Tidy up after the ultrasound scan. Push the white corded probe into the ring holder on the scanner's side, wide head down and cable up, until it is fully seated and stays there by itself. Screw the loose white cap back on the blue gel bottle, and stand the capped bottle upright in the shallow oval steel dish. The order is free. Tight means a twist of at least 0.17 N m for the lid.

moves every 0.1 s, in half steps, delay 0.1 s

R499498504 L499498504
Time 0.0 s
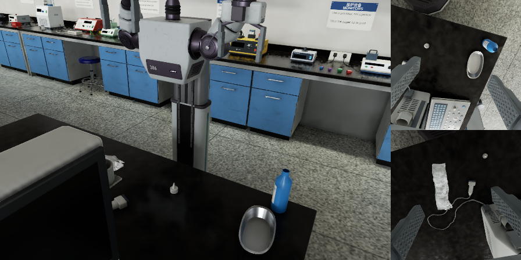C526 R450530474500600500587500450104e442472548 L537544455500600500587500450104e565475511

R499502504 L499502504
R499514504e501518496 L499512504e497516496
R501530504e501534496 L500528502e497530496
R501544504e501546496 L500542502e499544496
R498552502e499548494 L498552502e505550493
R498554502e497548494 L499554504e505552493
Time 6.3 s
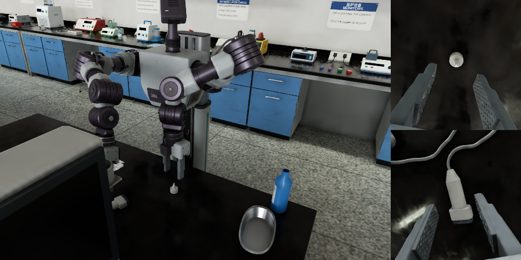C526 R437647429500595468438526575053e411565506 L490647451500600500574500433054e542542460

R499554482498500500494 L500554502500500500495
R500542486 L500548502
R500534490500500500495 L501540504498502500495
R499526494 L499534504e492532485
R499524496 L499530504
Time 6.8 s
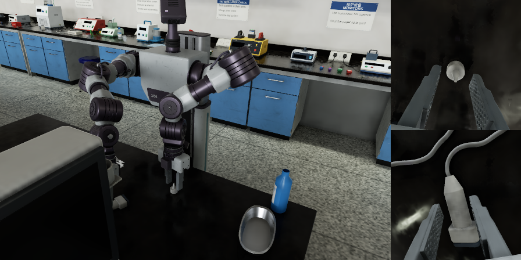C526 R437659424500595467439526575039e416575503 L490660451500600500574500433042e538550456

R500516498 L498522502
R500510500 L500514502
R500504502
L500500502500498500497
hold
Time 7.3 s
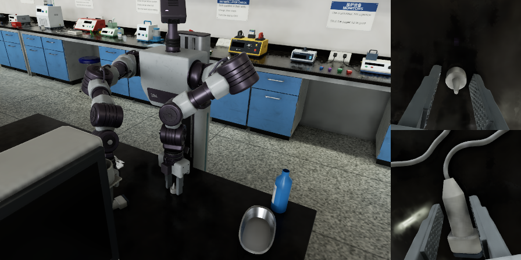C526 R437663423500595467439526575039e418578503 L490664451500600500574500433042e537554454

R501500504500500500461 L498500502500500500460
L498498502500500500461
hold
hold
L501498504
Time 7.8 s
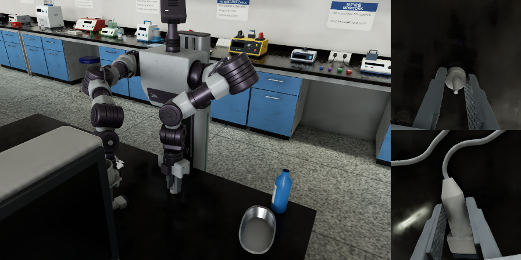C526 R438663423500595468439526575029e419578502 L490664451500600500574500433027e537554454

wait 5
R499496504
hold
hold
hold
R499486506 L502488502
R497476507498498500500 L508474501
R499460504494496501500 L522454497
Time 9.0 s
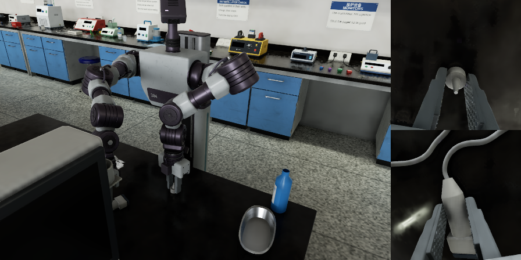C526 R437662423500595467439526575029e418578503 L490664451500600500574500433027e538553454

R500452502488494502500 L538442494
R500440498483490505500 L561436489
R501436494479486505500 L581438486500498498500
R500430488473484508500 L596442481500496498500
R502426484469484509500 L602444480
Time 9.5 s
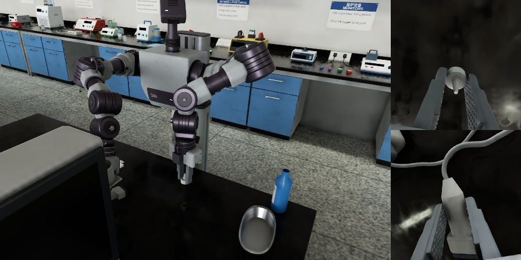C526 R437650422500590457433532567029e410570505 L502650448500600500575500433027e553546461

R501420482465484511500 L604444478502496498500
R503418479465484511500 L604444480502496498500e577492553
R503418479466484513500e480464517 L604442478500496498500e559474558
R503416479466484513500e484464517 L604442478500496498500e546462560
R503414479466486515500 L604442478500496498500e533458558
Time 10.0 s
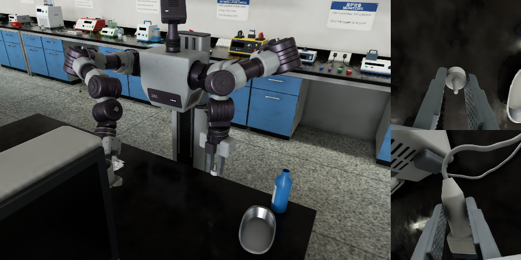C526 R438632417499575434422541547029e401561511 L527637443499600500577501436027e575544475

R503416479466486515500 L604444478500496498500e519452556
R503416479466488517500 L606442478500496498500e510452551
R501416482466488517500 L606444478497494496500e504460542
R504416483466490517500 L604454478497494496500e497464531
R502418484468492517500 L602466478e493474519
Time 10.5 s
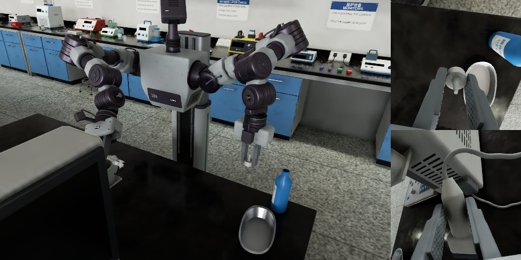C526 R439611411499553415412539525029e398552515 L553623437499600500579501439027e582534489

R502428486472494516500 L598478479500496498500
R502442490478494514500 L588490482500494498500
R503460493483496509500 L567496488
R500474498489498506500 L545496491
R498486500 L522496497500498498500
